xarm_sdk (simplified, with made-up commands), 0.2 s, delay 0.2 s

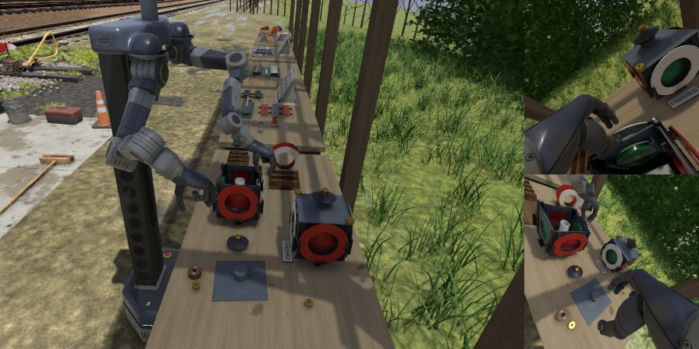R 295 -572 301, 0 0 -100, 87 50 0, 58, tips 15 10 124, 24 83 125, 6 83 125, -10 40 66, -21 39 59. L 489 -192 209, 13 0 -99, -99 -2 -13, 18, tips 15 -29 126, 24 -62 126, 6 -62 126, -10 -40 66, -21 -40 59. Base. Camera 480 -1352 841, 0 87 -48, 100 3 5
right.set_servo_cartesian([294.5, -572.0, 301.1, -179.9, 0.0, 119.8])
right.set_gripper_position(511)
right.move_thumb(14.7, 10.3, 124.2)
right.move_index(24.0, 83.0, 125.4)
right.move_middle(6.2, 83.1, 125.1)
right.move_ring(-10.0, 40.4, 65.8)
right.move_little(-21.3, 38.9, 59.3)
left.set_servo_cartesian([489.4, -192.1, 208.7, -172.5, -0.4, -88.7])
left.set_gripper_position(160)
left.move_thumb(15.1, -28.8, 125.5)
left.move_index(23.6, -62.0, 125.7)
left.move_middle(6.1, -61.8, 125.5)
left.move_ring(-9.6, -40.4, 65.5)
left.move_little(-21.4, -39.5, 58.6)
base.move(0.0, 0.0, 0.0)

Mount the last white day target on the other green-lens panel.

right.set_servo_cartesian([293.9, -571.9, 301.4, -179.9, 0.0, 119.8])
right.set_gripper_position(507)
right.move_thumb(14.7, 10.4, 124.3)
right.move_index(24.0, 83.1, 125.4)
right.move_ring(-10.0, 40.2, 65.5)
right.move_little(-21.0, 38.9, 59.5)
left.set_servo_cartesian([487.3, -191.6, 261.2, -172.6, -0.4, -88.7])
left.set_gripper_position(144)
left.move_thumb(15.4, -31.0, 125.1)
left.move_index(23.6, -61.9, 125.7)
left.move_middle(6.1, -61.7, 125.6)
left.move_ring(-9.6, -40.5, 65.7)
left.move_little(-21.2, -39.5, 59.7)
base.move(0.0, 0.1, 0.0)
